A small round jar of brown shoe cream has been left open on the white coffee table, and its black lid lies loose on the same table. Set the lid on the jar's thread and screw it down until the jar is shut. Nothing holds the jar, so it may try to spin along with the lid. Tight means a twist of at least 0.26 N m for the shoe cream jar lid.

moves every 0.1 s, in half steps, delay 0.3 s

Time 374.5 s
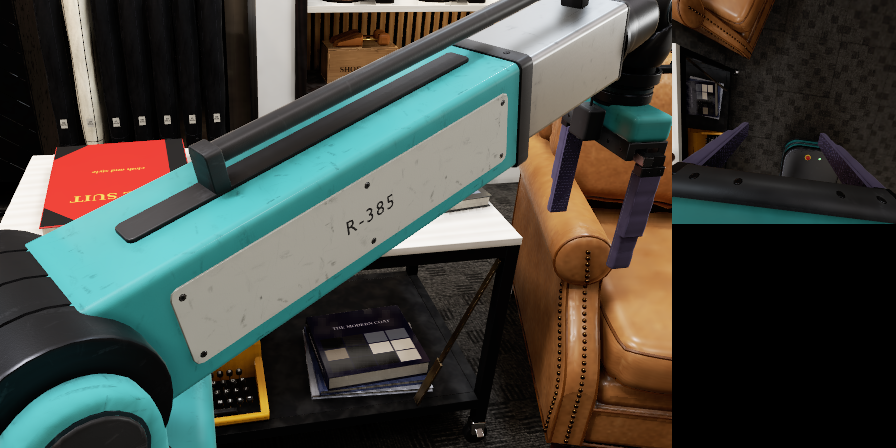C529 R587600423500600500523500403128e569535407

hold
R489504510500492500500
R471510525500482500494
R449518544500468500500
R428524560500456500495
R415528573500448500500
R409530579500446500495
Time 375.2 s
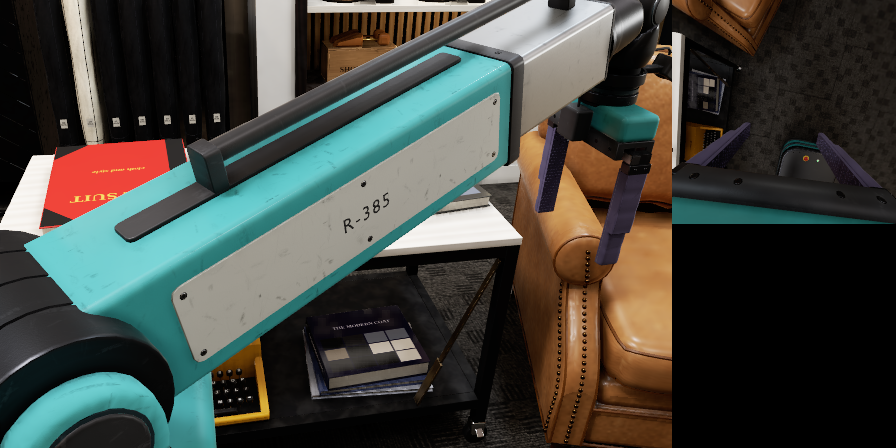C529 R581602429500600500535500406122e563537412

R408530581500446500500
R407530579501446502496
R407528579501446502500
R406528581502448501495
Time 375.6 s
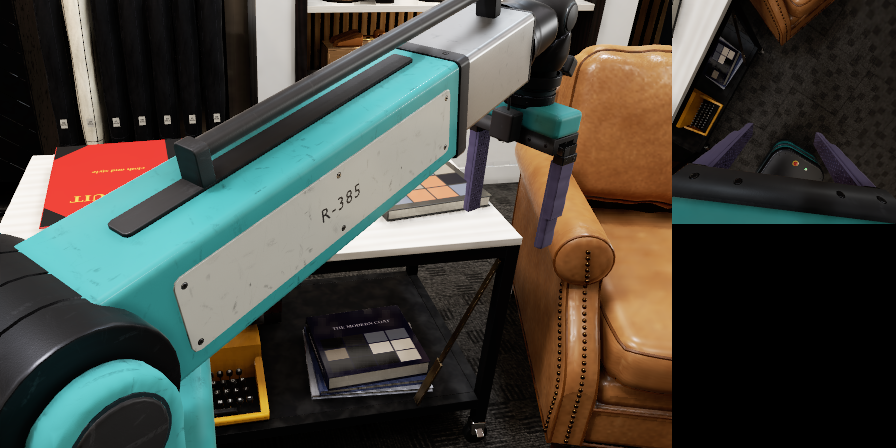C529 R562609445501600499569499427112e547543426

R406528581502450501500
R406530581499450502496
R409530579499450502500
R409530579502450501495
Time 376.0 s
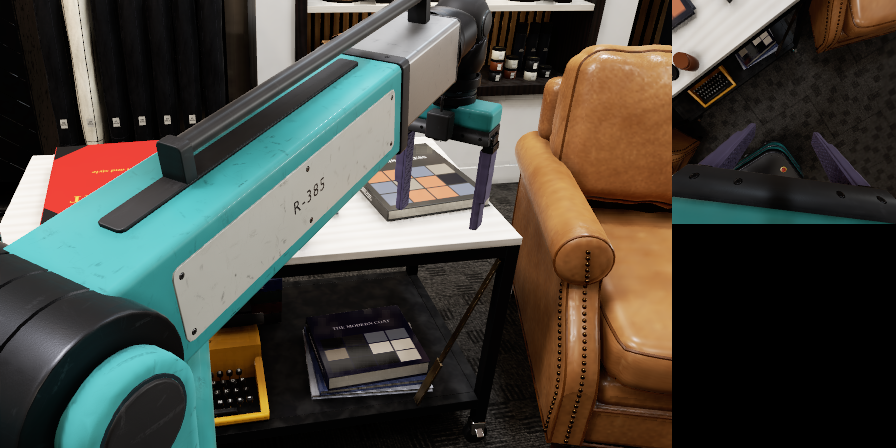C529 R542615462501600500591499459103e530548440

R407532579502450501500
R407534579502450501495
R409534579501452502500
R409536579501452502494
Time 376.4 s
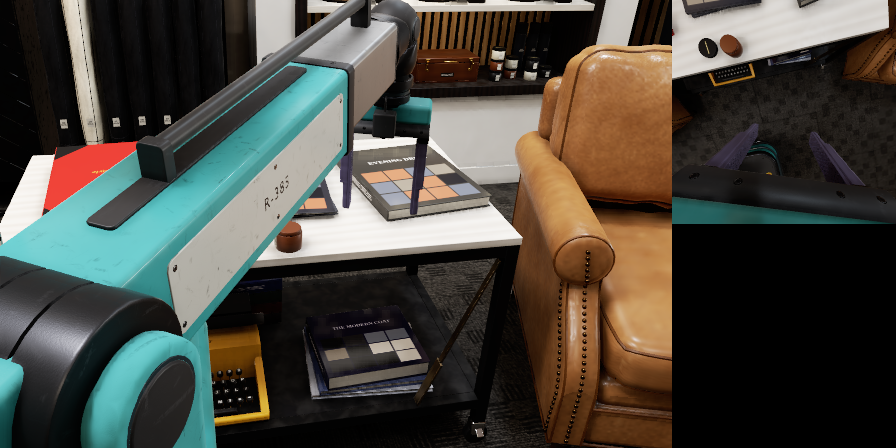C529 R522622479501600499600499496094e513554456

R409540579502452501500
R409542577502452501497
R412546576500452500500
R412550574499454502500
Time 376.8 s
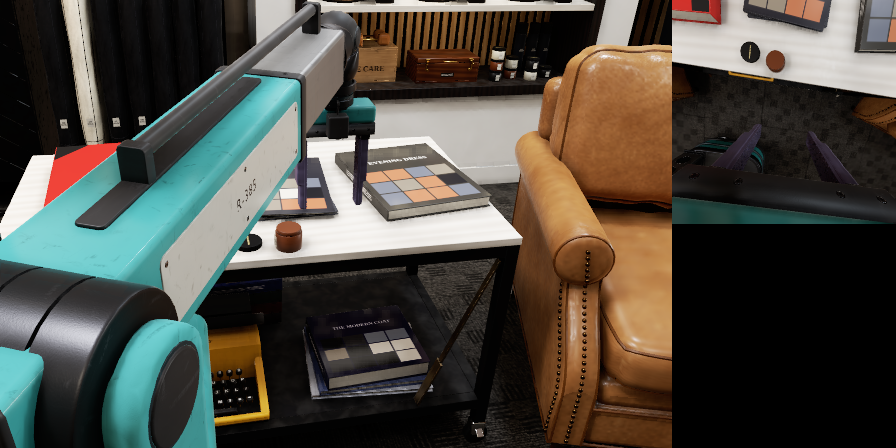C529 R502630496500600500595500532083e497560472

R414556574501454502500
R417562571502456501500
R425568565502460501500
R434574555502464501500
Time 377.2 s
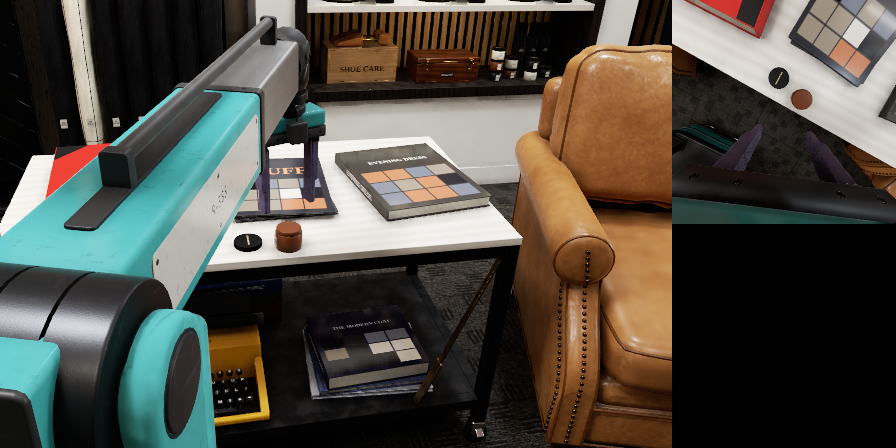C529 R483641513500600499578500563080e481570488

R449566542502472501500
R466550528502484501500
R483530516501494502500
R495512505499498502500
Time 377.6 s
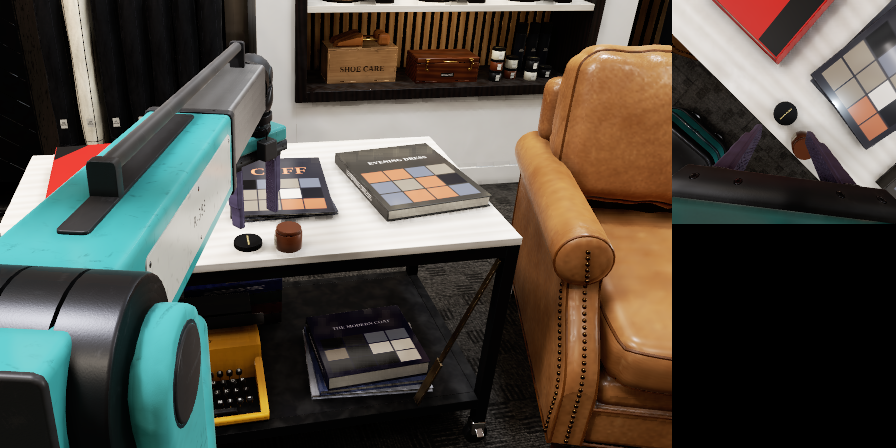C529 R469656525501600500558500581080e468583500

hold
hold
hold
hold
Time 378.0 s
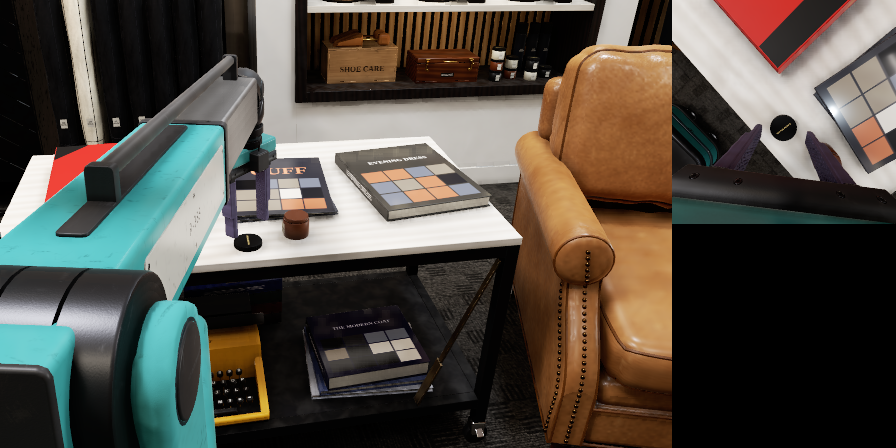C529 R467660527500600500555500583080e467587502

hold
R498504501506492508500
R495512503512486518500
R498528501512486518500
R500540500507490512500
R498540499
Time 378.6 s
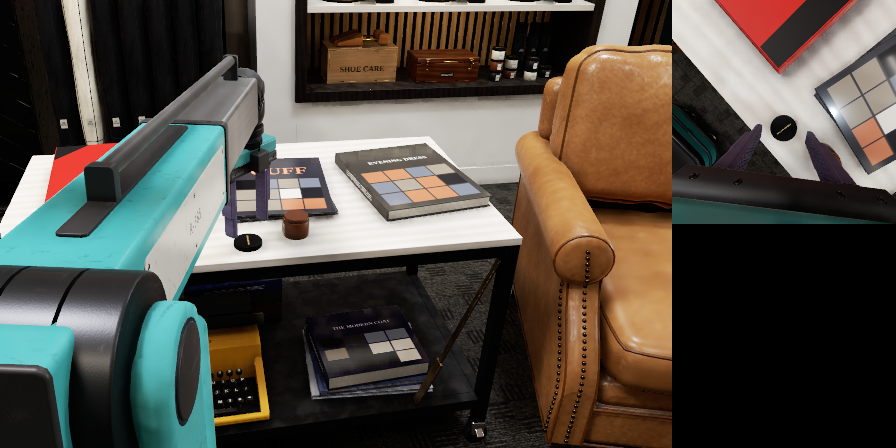C529 R466660527498600501554500584080e468587501

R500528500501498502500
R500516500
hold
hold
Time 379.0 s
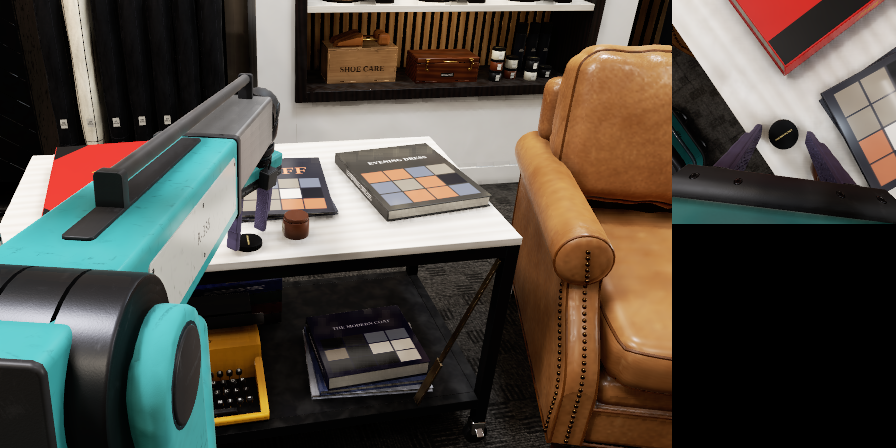C529 R466668527488599506547500588080e474595498

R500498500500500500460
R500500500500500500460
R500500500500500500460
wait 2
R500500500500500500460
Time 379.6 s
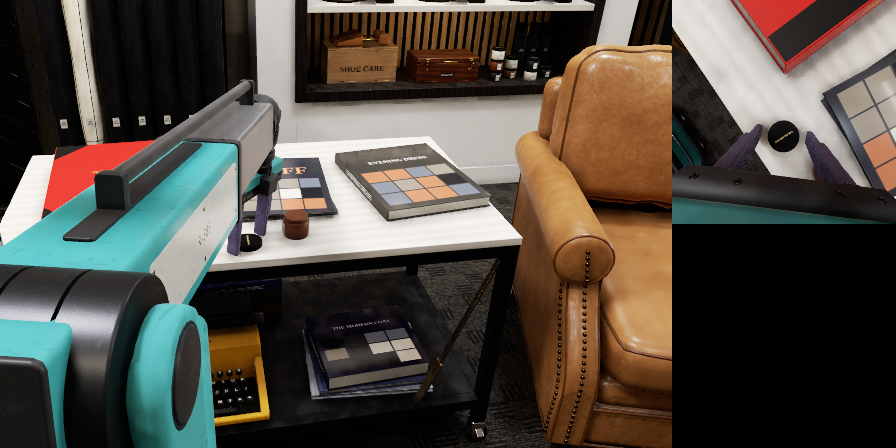C529 R466669527488599507547500588080e474596498

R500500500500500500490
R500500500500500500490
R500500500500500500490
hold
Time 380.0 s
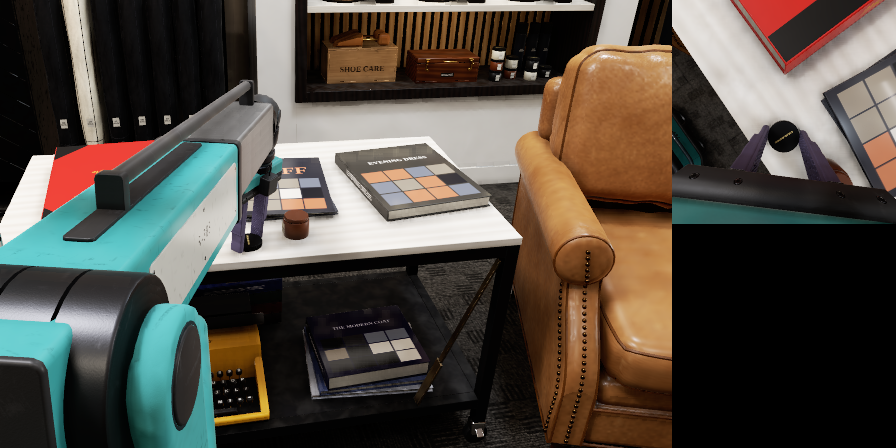C529 R466669527488599507547500588054e474596498

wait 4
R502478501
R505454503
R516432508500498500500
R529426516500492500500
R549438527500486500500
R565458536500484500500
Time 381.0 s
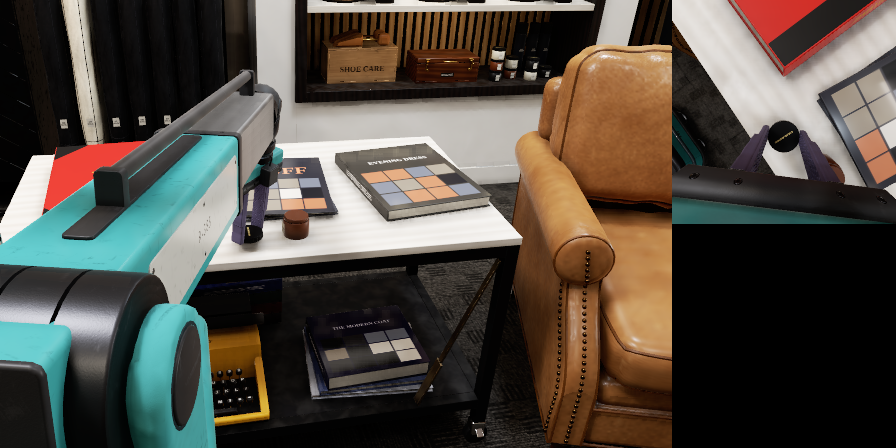C529 R467661528488599507546500589054e475588498

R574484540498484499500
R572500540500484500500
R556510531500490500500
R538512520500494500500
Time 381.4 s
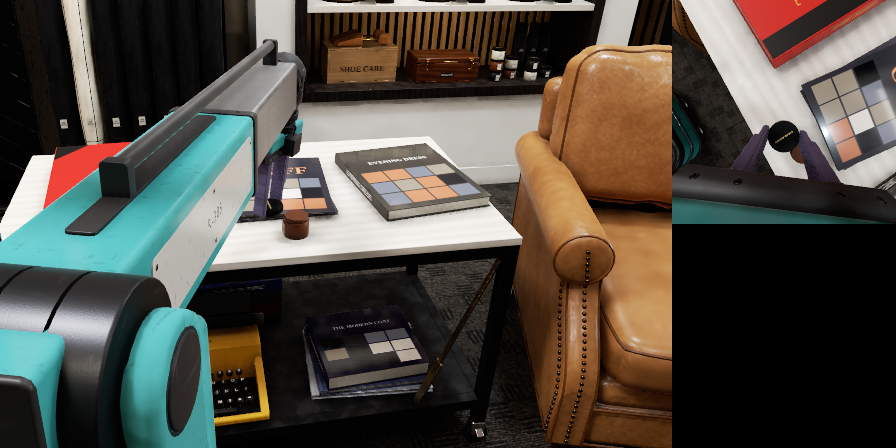C529 R480651535487599505536500593054e487580507

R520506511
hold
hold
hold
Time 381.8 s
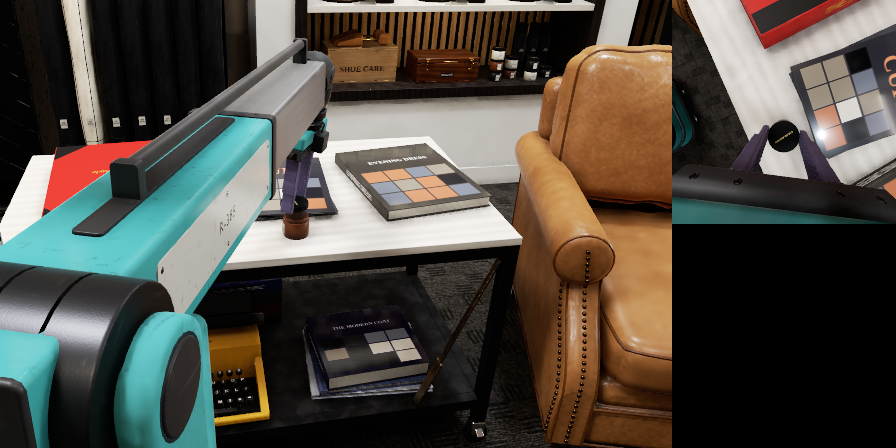C529 R489653540486599504531501595054e495582512

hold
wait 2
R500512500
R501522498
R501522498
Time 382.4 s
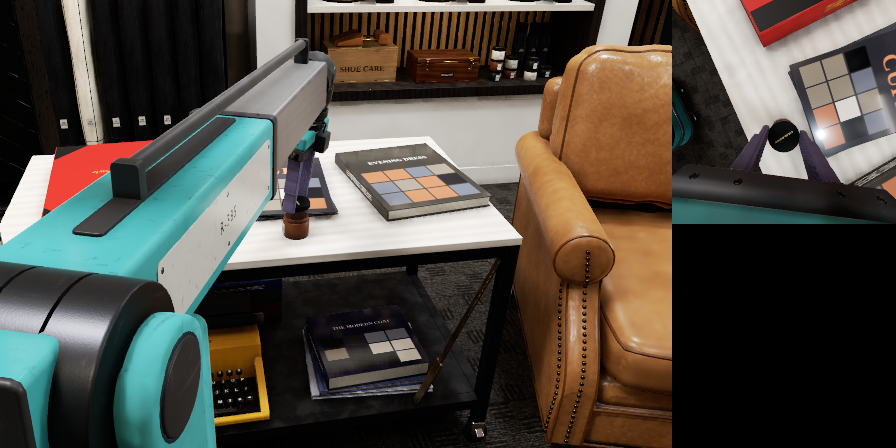C529 R489653540487599504531500595054e495582512

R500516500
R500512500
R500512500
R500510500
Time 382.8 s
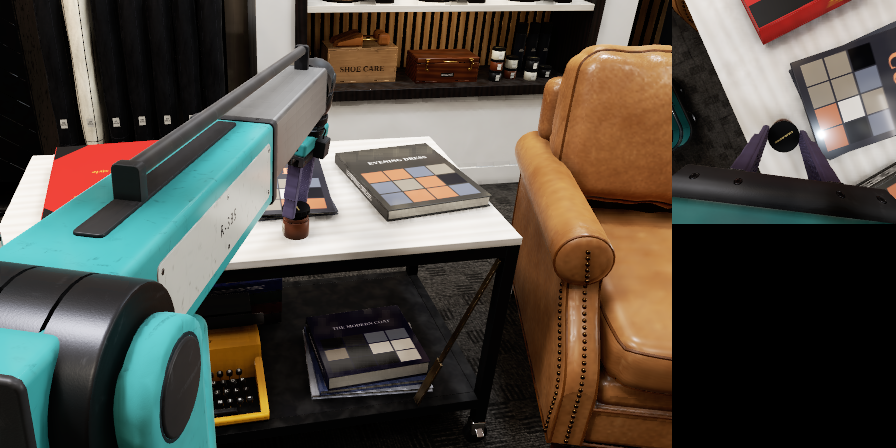C529 R489657539487599504531500595054e495585512

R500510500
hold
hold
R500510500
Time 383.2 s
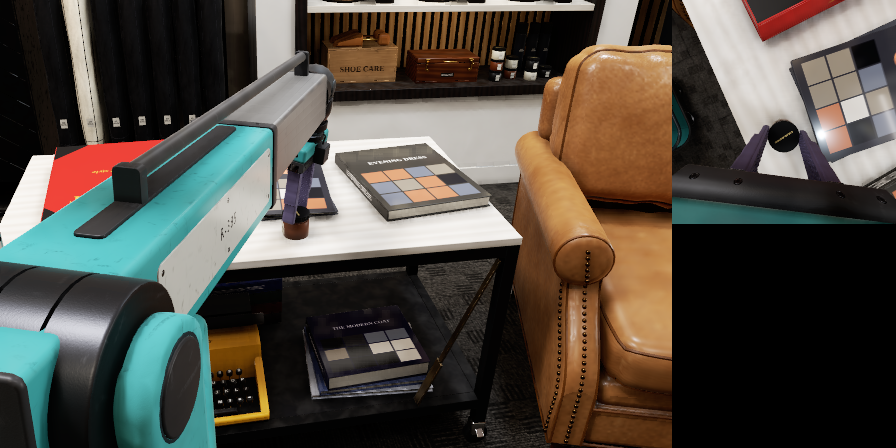C529 R489659540487599504531500595054e495587512

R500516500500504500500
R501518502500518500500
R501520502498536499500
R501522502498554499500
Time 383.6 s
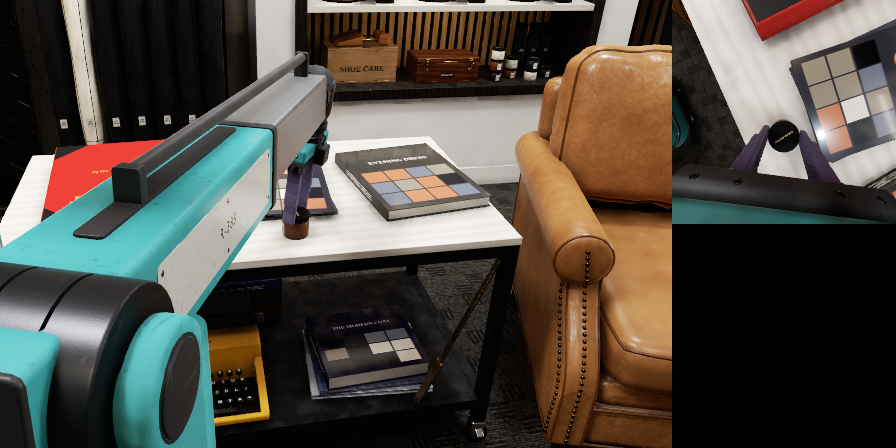C529 R489659540487599504531500595054e495587512

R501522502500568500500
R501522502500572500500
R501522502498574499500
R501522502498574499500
